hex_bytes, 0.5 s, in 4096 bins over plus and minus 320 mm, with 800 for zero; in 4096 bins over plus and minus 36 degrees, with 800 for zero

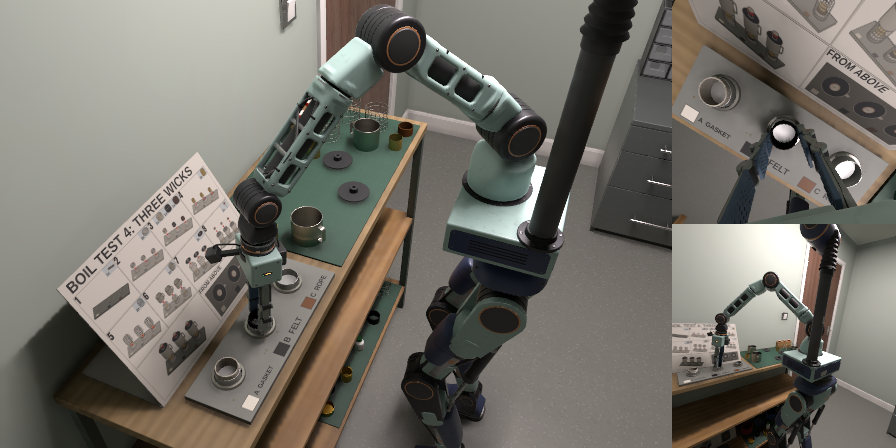R -151 947 785, -6 100 -4, -43 1 90, 44. Base. Camera 1004, 0 67 74, 100 0 0

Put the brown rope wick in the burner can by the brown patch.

8018007F3800800800976800800800
